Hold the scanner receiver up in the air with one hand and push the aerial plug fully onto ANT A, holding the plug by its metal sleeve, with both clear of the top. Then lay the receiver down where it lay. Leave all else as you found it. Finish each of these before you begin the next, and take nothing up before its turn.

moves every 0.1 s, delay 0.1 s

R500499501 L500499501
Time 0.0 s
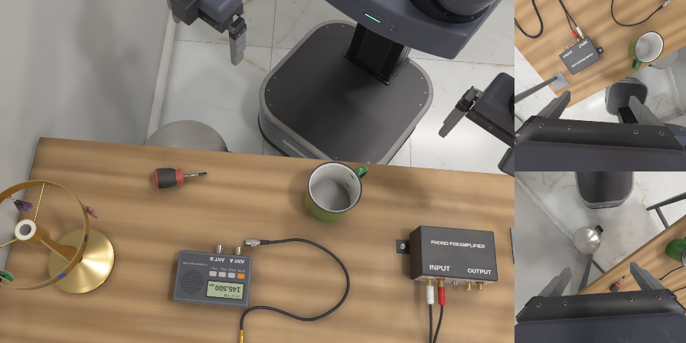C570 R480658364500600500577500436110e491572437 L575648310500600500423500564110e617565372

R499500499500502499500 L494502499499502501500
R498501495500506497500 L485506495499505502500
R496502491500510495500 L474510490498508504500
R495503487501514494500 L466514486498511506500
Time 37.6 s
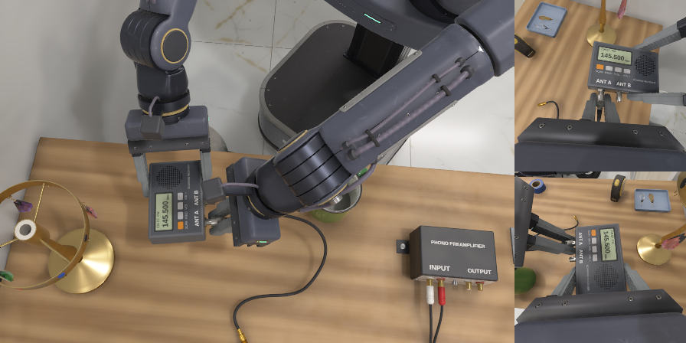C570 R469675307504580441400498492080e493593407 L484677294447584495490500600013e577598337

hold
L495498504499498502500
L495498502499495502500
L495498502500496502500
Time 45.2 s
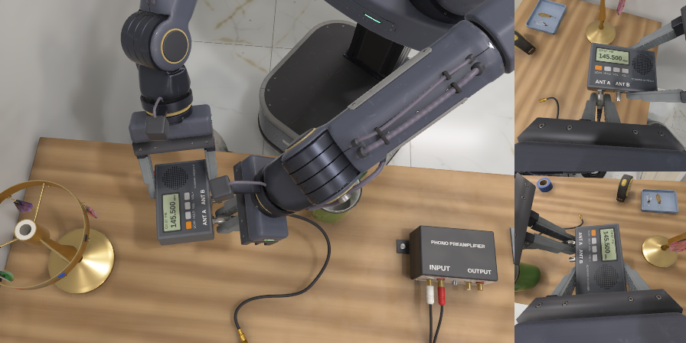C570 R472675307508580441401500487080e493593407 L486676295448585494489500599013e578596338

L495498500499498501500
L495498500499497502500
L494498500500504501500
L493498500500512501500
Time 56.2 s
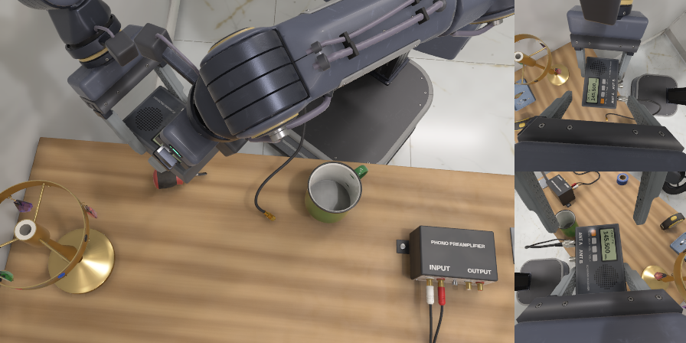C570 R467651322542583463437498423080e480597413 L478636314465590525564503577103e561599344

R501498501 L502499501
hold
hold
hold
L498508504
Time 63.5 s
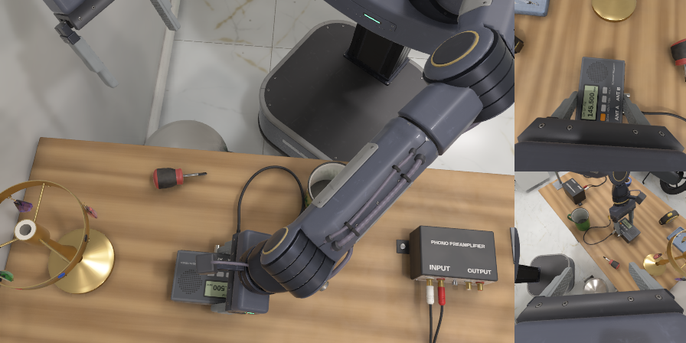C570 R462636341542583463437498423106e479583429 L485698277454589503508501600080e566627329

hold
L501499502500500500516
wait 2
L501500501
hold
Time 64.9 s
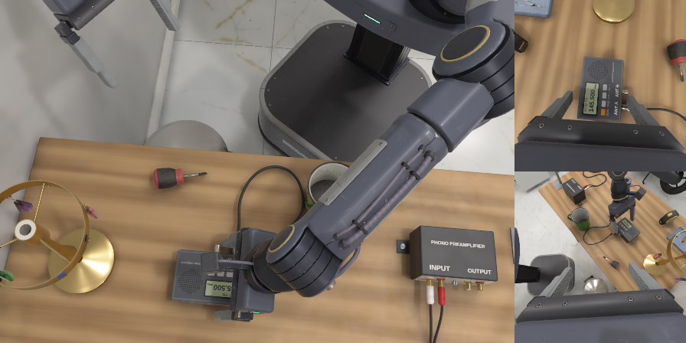C570 R462636341542583463437498423106e479583429 L487694277454589503508501600102e568622329

L516454501
L513459501
L509469500
L506479500
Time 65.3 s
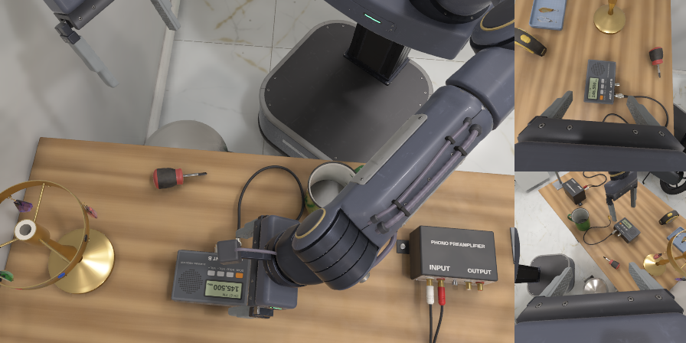C570 R462636341542583463437498423106e479583429 L493676277454589503508501600102e575611330

L503490501
hold
hold
hold
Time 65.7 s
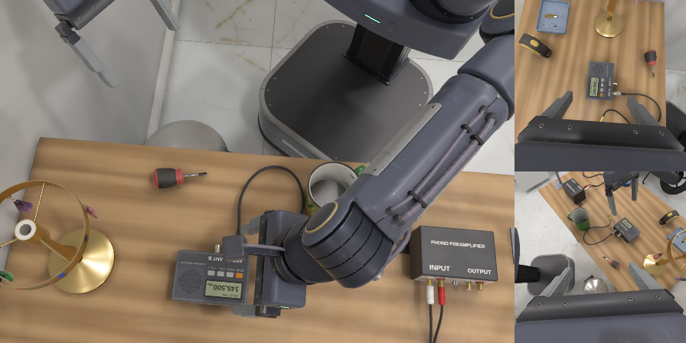C570 R462636341542583463437498423106e479583429 L495671276454589503508501600102e576608331

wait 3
L501500501
hold
hold
L500499501
hold
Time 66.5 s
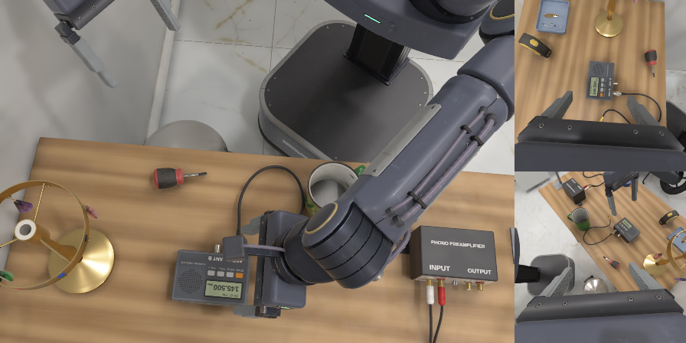C570 R462636341542583463437498423106e479583429 L495671276454589503508501600102e576608331

hold
hold
hold
hold
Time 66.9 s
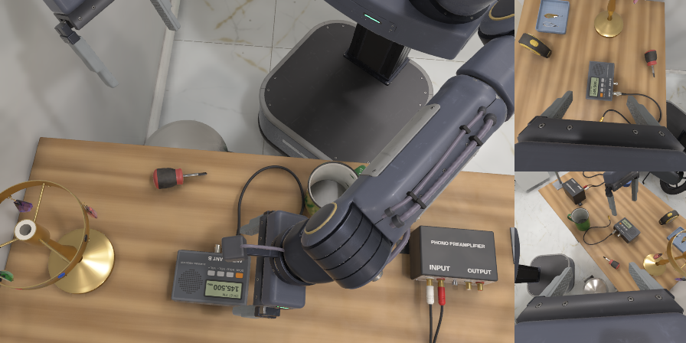C570 R462636341542583463437498423106e479583429 L495671276454589503508501600102e575609331

hold
hold
hold
hold
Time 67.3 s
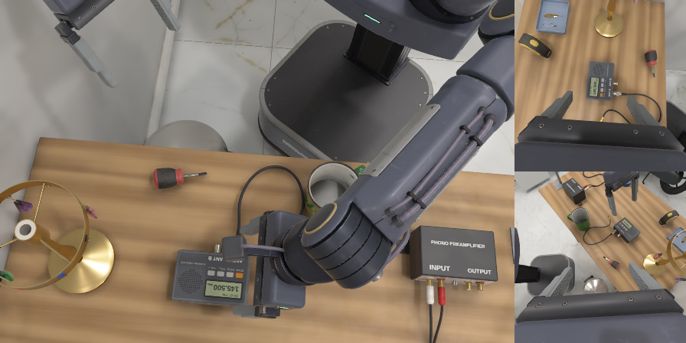C570 R462636341542583463437498423106e479583429 L495671276454589503508501600102e575609331

done
